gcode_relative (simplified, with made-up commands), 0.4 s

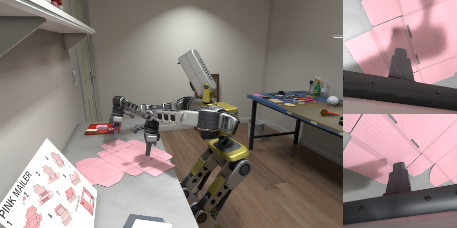R 569 -161 875, 22 18 -96, 13 97 21, 0. L 455 120 870, 15 -11 -98, -16 -98 8, 0. Base. Camera 728 1129 1390, -36 -89 -29, -93 38 -2

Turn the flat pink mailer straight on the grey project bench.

T1 G91 G1 X13.0 Y4.6 Z-3.7 A-4.8 B1.5 C-0.9 S0.5
T2 G91 G1 X0.2 Y0.1 Z-0.5
